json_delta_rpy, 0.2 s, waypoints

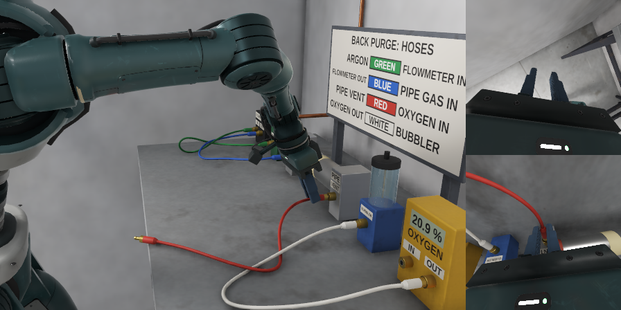R 603 -50 908, 37 -6 -93, 14 99 0, 13. L 3 714 1006, 32 27 -91, 65 -76 0, 28. Base. Camera 106 -811 1288, 36 88 -31, 93 -38 0

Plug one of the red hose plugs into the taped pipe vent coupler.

{"right": {"position": {"x": 13.7, "y": -2.5, "z": 1.8}, "rotation": {"roll": 0.0, "pitch": -2.0, "yaw": 0.1}, "grip": 0.00}, "left": {"position": {"x": 1.7, "y": 0.0, "z": 0.0}, "rotation": {"roll": 0.0, "pitch": 0.1, "yaw": 0.0}}}
